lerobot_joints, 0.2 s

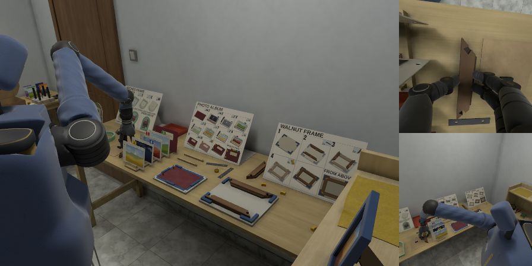R joints 117 -14 146 94 42 19 156, 852 -317 28, 6 6 -100, 78 62 8, 24, tips 0 -23 175, 15 24 177, -15 23 177. Torso joints 640. Base. Camera -906 -435 874, 90 -17 -41, -20 -98 -4
{"j1.pos": 117.0, "j2.pos": -14.1, "j3.pos": 146.3, "j4.pos": 93.8, "j5.pos": 42.2, "j6.pos": 18.9, "j7.pos": 155.8, "grip.pos": 16, "thumb_x.pos": 0.0, "thumb_y.pos": -23.2, "thumb_z.pos": 175.2, "index_x.pos": 15.2, "index_y.pos": 23.7, "index_z.pos": 177.3, "middle_x.pos": -15.2, "middle_y.pos": 23.1, "middle_z.pos": 177.1, "t1.pos": 640.2, "forward.pos": 0.0, "left.pos": 0.0, "turn_left.pos": 0.0}

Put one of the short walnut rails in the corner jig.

{"j1.pos": 118.3, "j2.pos": -14.1, "j3.pos": 146.1, "j4.pos": 93.5, "j5.pos": 42.8, "j6.pos": 20.2, "j7.pos": 156.1, "grip.pos": 6, "thumb_x.pos": 0.0, "thumb_y.pos": -0.8, "thumb_z.pos": 165.9, "index_x.pos": 15.2, "index_y.pos": 4.5, "index_z.pos": 170.7, "middle_x.pos": -15.2, "middle_y.pos": 6.2, "middle_z.pos": 171.5, "t1.pos": 640.5, "forward.pos": -0.1, "left.pos": 0.0, "turn_left.pos": 0.0}
